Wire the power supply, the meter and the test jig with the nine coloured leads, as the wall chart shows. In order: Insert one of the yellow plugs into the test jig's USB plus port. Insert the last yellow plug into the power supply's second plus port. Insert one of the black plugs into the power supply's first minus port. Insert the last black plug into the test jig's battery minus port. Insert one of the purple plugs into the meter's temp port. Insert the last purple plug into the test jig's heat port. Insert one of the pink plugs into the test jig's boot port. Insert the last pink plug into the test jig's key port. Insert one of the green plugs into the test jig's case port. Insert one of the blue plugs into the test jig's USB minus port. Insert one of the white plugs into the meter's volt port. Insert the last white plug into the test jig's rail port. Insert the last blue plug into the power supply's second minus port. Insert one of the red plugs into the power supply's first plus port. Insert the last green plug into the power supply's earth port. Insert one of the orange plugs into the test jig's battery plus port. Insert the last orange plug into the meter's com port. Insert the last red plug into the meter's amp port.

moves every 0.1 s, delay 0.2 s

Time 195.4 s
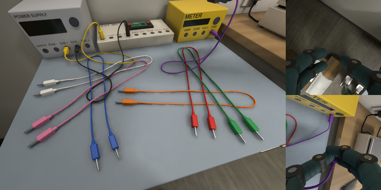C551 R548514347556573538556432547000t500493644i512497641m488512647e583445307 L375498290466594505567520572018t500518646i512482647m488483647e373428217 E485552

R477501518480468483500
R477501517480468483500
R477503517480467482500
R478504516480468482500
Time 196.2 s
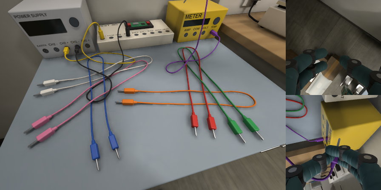C551 R528516362553570547456475586000t500494643i512496641m488512647e561445310 L375498290466594505567520572018t500518646i512482647m488483647e373428217 E485552

R487520509483472481500
R491521506486476484500t500522487i500490494m500469482
R495521503491484490500t500517491i500494497m500473486
R498520501495492494500t500511495i500498499m500477489
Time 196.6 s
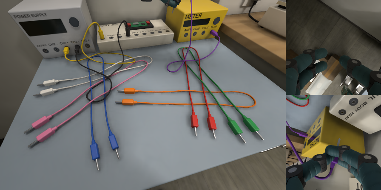C551 R521523367552568552421515560000t500493643i512496641m488512647e551449310 L375498290466594505567520572018t500518646i512482647m488483647e373428217 E485552

R499512500t500508497i500500501m500480490
R500504500499499500500i500499500
Rm500480491
hold
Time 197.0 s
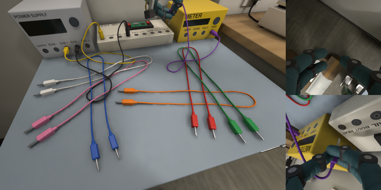C551 R519530368552567553416529546000t500492644i512498642m488512647e548453310 L375498290466594505567520572018t500518646i512482647m488483647e373428217 E485552

hold
R499502499499500498500
R499504498498500497500
R498505498498500497500
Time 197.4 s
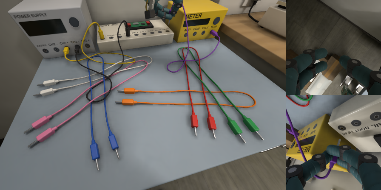C551 R519530368551568553415529545000t500491645i512498643m488512647e548453310 L375498290466594505567520572018t500518646i512482647m488483647e373428217 E485552

R499505499498500497500
R499505499
R499505499499500499500
R500504500
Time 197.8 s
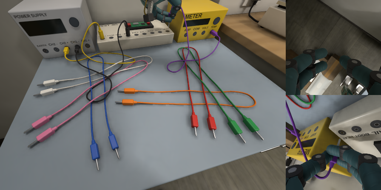C551 R519533367554567551417534544000t500491645i512498643m488512647e545455309 L375498290466594505567520572018t500518646i512482647m488483647e373428217 E485552

R500505500
R500505500
R500505500
R500505500
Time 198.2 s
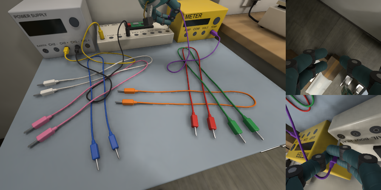C551 R518535367555567551417535544000t500491645i512498643m488512647e544457309 L375498290466594505567520572018t500518646i512482647m488483647e373428217 E485552

R500505500
R500505500
R500505500t500511495m500481491
hold
